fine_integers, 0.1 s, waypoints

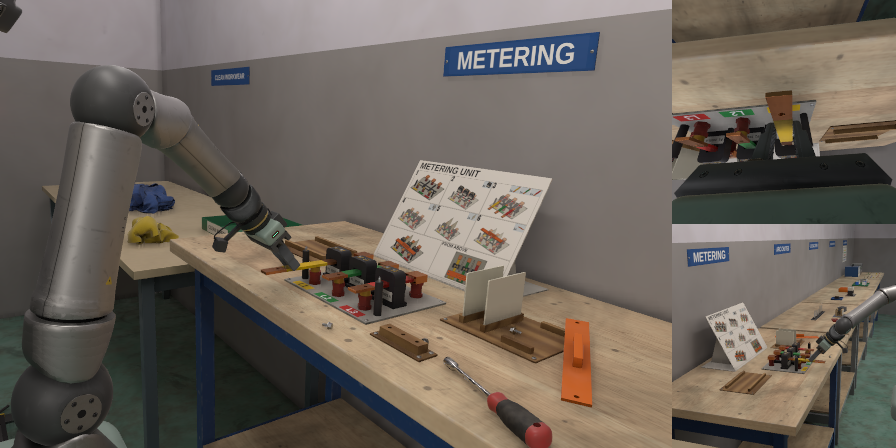R 524 246 64, 64 1 -76, 0 100 1, 24. Base. Camera -48 -696 385, 58 79 -21, 81 -59 4
52380,24632,6441,79,24413,125,2431,0,0,0

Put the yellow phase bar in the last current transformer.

57146,24722,6485,-227,24424,203,148,-1,-23,0
